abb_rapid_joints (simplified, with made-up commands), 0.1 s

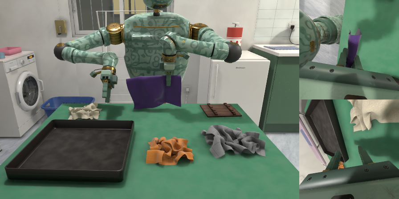R joints 71 61 -85 141 54 -96 21, 454 -222 100, 66 1 -75, -75 -3 -66, 55. L joints 87 27 -79 121 137 -124 50, 342 72 147, -19 0 -98, 98 3 -19, 15. Torso joints 283. Base. Camera 1461 57 479, -93 -7 -36, -7 100 -1
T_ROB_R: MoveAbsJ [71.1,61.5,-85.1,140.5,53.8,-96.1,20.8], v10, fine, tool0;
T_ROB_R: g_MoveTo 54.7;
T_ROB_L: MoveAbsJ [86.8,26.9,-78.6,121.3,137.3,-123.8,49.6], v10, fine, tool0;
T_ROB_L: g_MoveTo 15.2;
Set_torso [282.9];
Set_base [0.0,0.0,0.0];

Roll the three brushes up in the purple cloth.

T_ROB_L: MoveAbsJ [84.5,26.6,-77.9,114.7,136.3,-124.8,43.7], v300, fine, tool0;
T_ROB_L: g_MoveTo 7.6;
Set_base [0.0,0.1,0.0];
